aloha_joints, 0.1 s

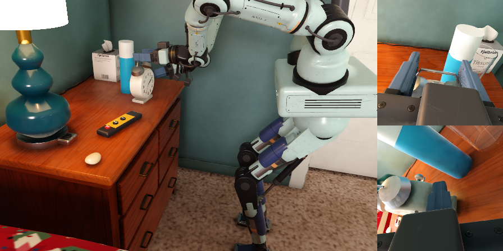R joints 5 60 1 103 -29 -57 30, 523 -62 247, 86 42 -29, 13 -73 -67, 0. L joints 10 60 29 108 0 -74 -46, 533 18 350, 99 -10 -13, -11 -99 0, 63. Torso joints 277. Camera 126 1066 630, 17 -87 -46, -97 -22 5
[0.169, 1.054, 0.511, 1.893, 0.006, -1.297, -0.808, 0.67, 0.087, 1.042, 0.012, 1.796, -0.503, -0.996, 0.524, 0.00, 0.277]

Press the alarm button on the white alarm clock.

[0.169, 1.058, 0.509, 1.892, 0.011, -1.289, -0.809, 0.62, 0.109, 1.020, 0.002, 1.839, -0.531, -1.021, 0.531, 0.00, 0.277]
